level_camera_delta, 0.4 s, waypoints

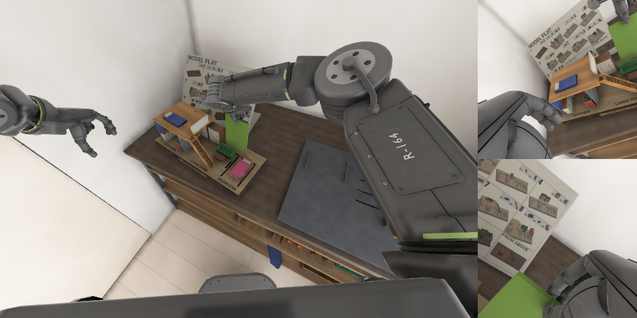R -4 426 513, -2 100 8, 59 -5 81, 0, tips 13 32 104, 21 44 106, 5 45 105, -9 35 47, -18 35 43. L -331 312 294, 0 100 0, -11 0 -99, 60, tips 13 -3 105, 20 -75 105, 5 -75 105, -8 -33 56, -18 -33 50. Base. Camera 640, 0 79 61, 100 0 0

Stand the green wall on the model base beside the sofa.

R494514500501500501500t504531482i494482490m499485491r500500500l500500500 L501500500500500500501t500500500i500500500m500501500r500500500l500500501 B500500500
